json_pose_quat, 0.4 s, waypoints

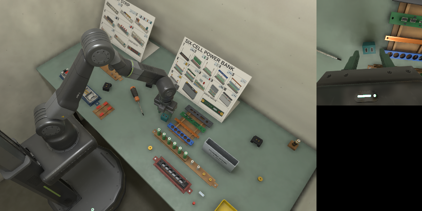R 520 -278 882, 0 0 -100, 21 -98 0, 54. Base. Camera 31 -693 1944, 39 38 -84, 70 -72 1
{"arm": {"position": [0.520, -0.278, 0.882], "rotation": [0.000, -0.994, -0.105, -0.001], "gripper": 0.054}, "base": [0.000, 0.000, 0.000]}

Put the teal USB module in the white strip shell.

{"arm": {"position": [0.520, -0.277, 0.851], "rotation": [0.001, -0.995, -0.101, -0.001]}}
